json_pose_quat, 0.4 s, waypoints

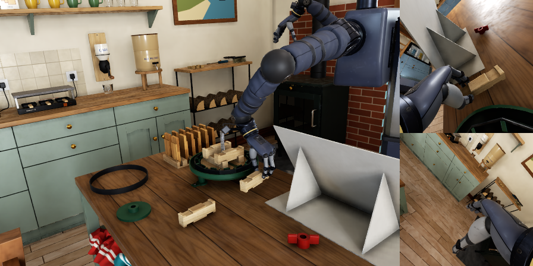R 530 -303 489, 0 0 -100, 100 0 0, 96, tips 15 -12 123, 21 106 124, 4 106 125, -13 107 122, -28 104 102. L 233 459 66, 0 0 -100, 99 -15 0, 20, tips 15 -29 124, 24 -64 126, 6 -64 125, -10 -40 61, -21 -40 55. Base. Camera -306 1356 560, 64 -70 -30, -75 -66 -7
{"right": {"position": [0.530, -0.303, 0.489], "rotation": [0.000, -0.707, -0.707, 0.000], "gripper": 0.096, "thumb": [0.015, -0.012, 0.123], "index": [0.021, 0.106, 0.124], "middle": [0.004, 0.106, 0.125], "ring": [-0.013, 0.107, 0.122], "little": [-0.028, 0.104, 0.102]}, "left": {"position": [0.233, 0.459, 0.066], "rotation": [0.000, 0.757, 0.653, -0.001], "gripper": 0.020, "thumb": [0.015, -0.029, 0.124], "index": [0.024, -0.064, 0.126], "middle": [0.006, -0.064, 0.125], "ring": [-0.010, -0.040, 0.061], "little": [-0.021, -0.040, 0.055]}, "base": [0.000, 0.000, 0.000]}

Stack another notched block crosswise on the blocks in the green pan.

{"right": {"position": [0.530, -0.302, 0.489]}, "left": {"position": [0.253, 0.474, 0.093], "rotation": [-0.004, 0.648, 0.761, 0.000], "gripper": 0.005, "thumb": [0.017, -0.055, 0.114], "index": [0.022, -0.050, 0.121], "middle": [0.005, -0.052, 0.120], "ring": [-0.010, -0.041, 0.057], "little": [-0.021, -0.041, 0.052]}}
